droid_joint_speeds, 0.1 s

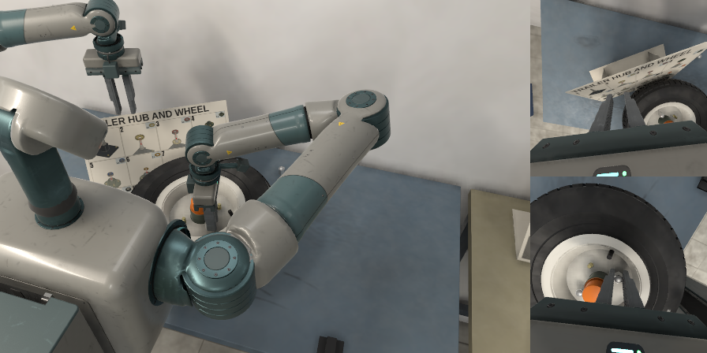R joints 97 26 -106 137 -95 77 7, 385 -80 160, 0 -1 -100, -97 -25 0, 18. L joints 105 44 -92 110 -77 95 -94, 560 220 323, 0 0 -100, 34 -94 0, 27. Torso joints 745. Base. Camera -279 -412 1086, 67 20 -72, 29 -96 1

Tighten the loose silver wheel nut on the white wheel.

[-0.09, 0.04, 0.10, 0.03, -0.01, 0.10, 1.93, 1.00, 0.00, 0.00, 0.00, 0.00, 0.00, 0.00, 0.00, 0.79, 0.000, 0.000, 0.000, 0.00]
